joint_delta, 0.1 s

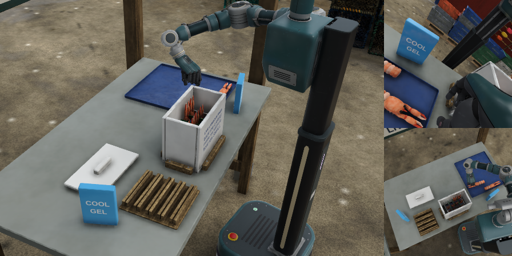R joints 79 13 -100 65 113 -100 -134, 488 -9 154, -1 1 -100, -99 -11 1, 22, tips 15 21 124, 15 73 125, 6 43 74, -10 40 66, -21 39 60. Torso joints 730. Base. Camera -420 1316 1063, 45 -68 -58, -81 -58 4

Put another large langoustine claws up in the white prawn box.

R444474488437457533459500t500500500m500500500r500500500l500500500 B500500500
